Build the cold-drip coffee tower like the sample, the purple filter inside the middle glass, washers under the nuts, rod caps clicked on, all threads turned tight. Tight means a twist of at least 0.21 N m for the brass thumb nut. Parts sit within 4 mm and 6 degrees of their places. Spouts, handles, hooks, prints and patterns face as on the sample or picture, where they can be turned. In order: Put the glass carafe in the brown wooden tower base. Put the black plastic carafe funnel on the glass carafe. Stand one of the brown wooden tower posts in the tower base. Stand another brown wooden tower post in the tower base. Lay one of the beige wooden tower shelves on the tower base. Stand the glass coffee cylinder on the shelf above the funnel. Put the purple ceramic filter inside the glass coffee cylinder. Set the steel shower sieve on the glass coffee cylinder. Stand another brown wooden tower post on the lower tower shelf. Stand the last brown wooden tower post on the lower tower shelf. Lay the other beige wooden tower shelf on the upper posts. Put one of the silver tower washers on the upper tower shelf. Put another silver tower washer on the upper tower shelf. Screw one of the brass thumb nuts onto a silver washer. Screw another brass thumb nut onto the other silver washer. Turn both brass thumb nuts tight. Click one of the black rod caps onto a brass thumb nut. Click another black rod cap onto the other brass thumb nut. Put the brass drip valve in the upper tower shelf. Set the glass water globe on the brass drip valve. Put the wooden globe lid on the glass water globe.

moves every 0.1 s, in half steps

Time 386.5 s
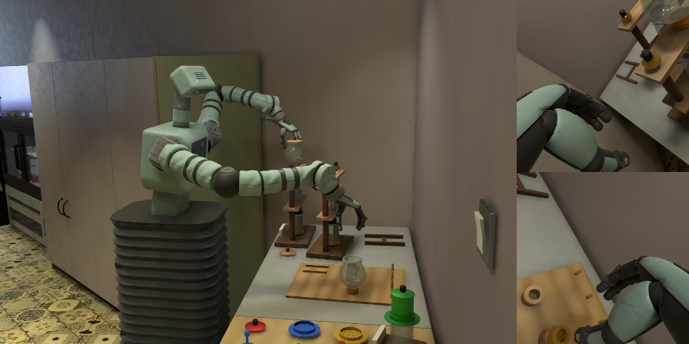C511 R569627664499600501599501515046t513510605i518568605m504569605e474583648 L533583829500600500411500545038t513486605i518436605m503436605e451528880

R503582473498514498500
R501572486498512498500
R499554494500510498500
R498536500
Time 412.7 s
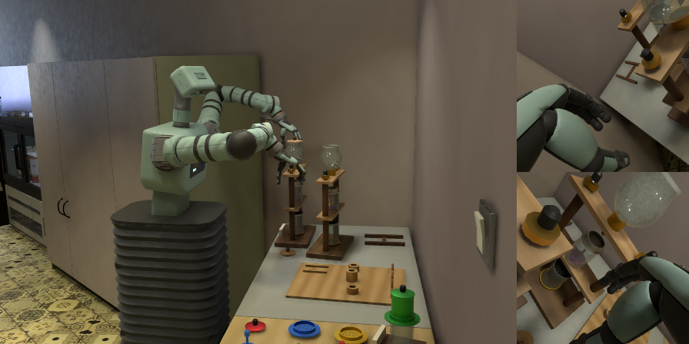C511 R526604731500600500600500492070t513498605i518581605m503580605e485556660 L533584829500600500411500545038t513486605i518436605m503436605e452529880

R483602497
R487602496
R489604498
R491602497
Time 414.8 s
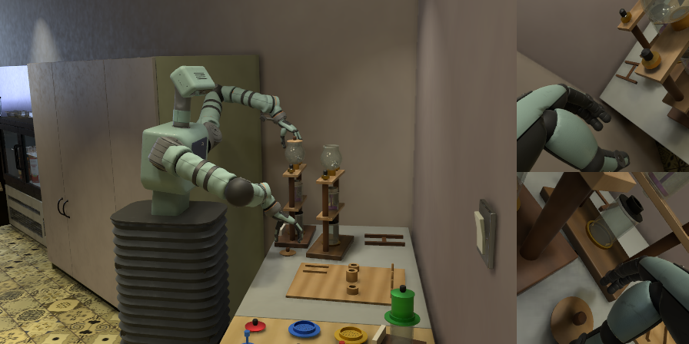C511 R523655731500600500600500492070t513498605i518581605m503580605e482593662 L533584829500600500411500545038t513486605i518436605m503436605e452529880

R498498498t500502500i500496500m501497500
R497508494502500500500t500507500i500491500m501492500
R497520492t500511500i500487500m500488500
R497526494t500510500i500487500m500488500
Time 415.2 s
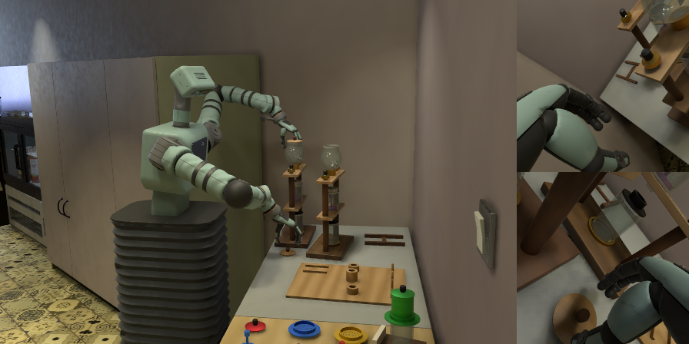C511 R523659730500600500600500492052t513506605i518570605m503571605e481595662 L533584829500600500411500545038t513486605i518436605m503436605e452529880

R498528498t500510500i500488500m500488500
R498522498t500510500i500495500
R498514498t500510500i500495500m500495500
R498506500t500500499i500498500m500499500
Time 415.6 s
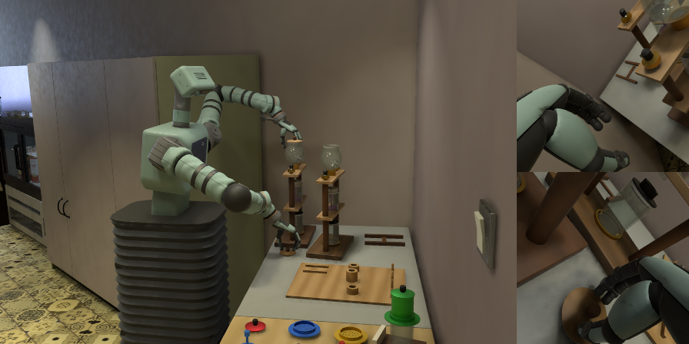C511 R523663730500600500600500492031t513517605i518561605m504561605e480598662 L533584829500600500411500545038t513486605i518436605m503436605e452529880

Rt500505499i499493499m500496499
Rt500503500i500498500m500498500
Rt500506499i500497499
Rt500501500i500499500m500498500
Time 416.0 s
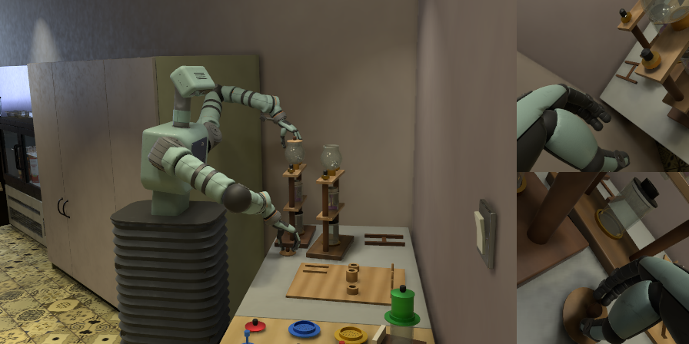C511 R523664730500600500600500492025t513521604i518557605m504559605e480598663 L533584829500600500411500545038t513486605i518436605m503436605e452529880

R497496496t500504500i500497500m500495500
hold
Ri500497500m500495500
Rt500504500i500497500m500495500
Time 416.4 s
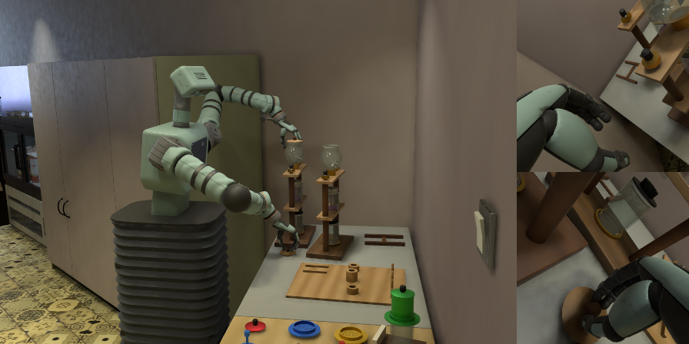C511 R523663730500600500600500492017t513524604i518554605m504553605e480598662 L533584829500600500411500545038t513486605i518436605m503436605e452529880

Ri500497500m500495500
Rt500504500i500497500m500495500
Rt500504500i500496500m500495500
Rm500495500
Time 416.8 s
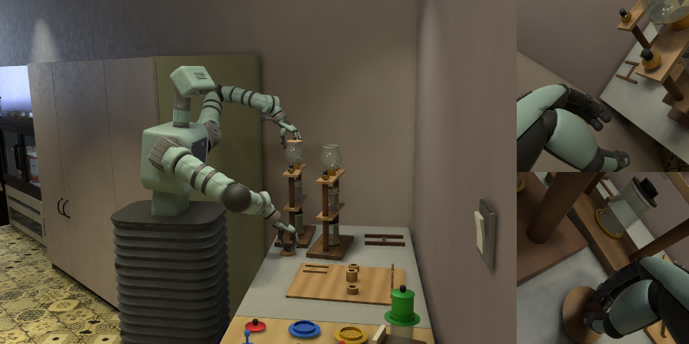C511 R523663730500600500600500492010t513527605i518551605m504548606e480598662 L533584829500600500411500545038t513486605i518436605m503436605e452529880

Rt500501500i499500500m500499500
Rt500505498i500498499m500499499
Rt500509497i500496498m500498498
Rt500506498i500497499m500499499
